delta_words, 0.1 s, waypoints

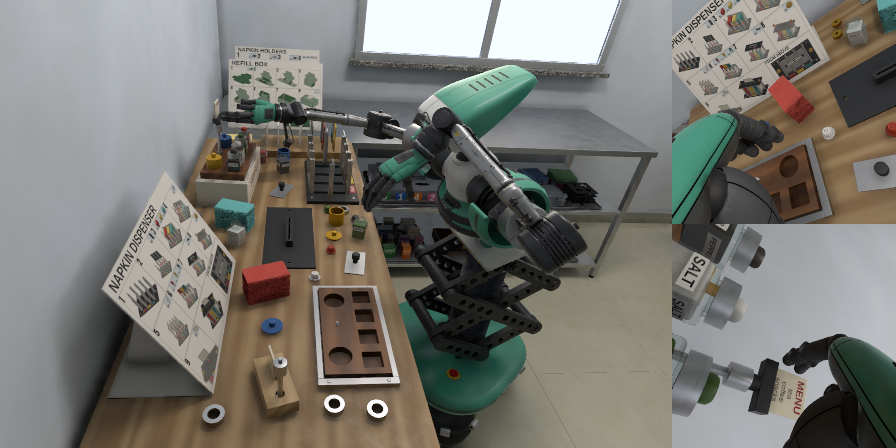R -304 506 1436, -99 2 15, -15 -24 -96, 96, tips 15 -12 123, 23 106 124, 6 106 125, -10 40 66, -22 39 60. L 162 518 944, 0 100 0, 97 0 26, 96, tips 15 12 123, 21 -106 124, 4 -106 125, -13 -107 122, -28 -104 102. Base. Camera 751, 4 53 85, 100 -7 0

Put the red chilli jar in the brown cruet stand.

R left 18 down 58 away 80 tipnear 19 cw 16 tipright 28t500500500i499500500m499500500r500500500l500500500 L down 1 B500500500
